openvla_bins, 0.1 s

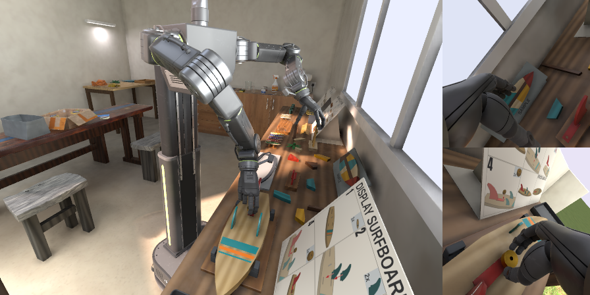R 97 190 693, -2 92 39, -3 39 -92, 27, tips 11 19 104, 20 58 105, 5 60 105, -9 36 47, -18 35 43. L 363 -95 906, -3 92 39, -76 -27 59, 81, tips 13 10 103, 18 -89 104, 3 -90 105, -11 -90 102, -24 -88 86. Base. Camera 517, 2 -92 -39

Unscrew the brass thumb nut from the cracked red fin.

128 127 128 127 167 144 109 128 128 128 128 128 128 128 128 128 128 127 130 128 127 129 128 128 128 128 128 128 255 128 128 128 128 128 128 128 128 128 128 128 128 128 128 128 128 128 128
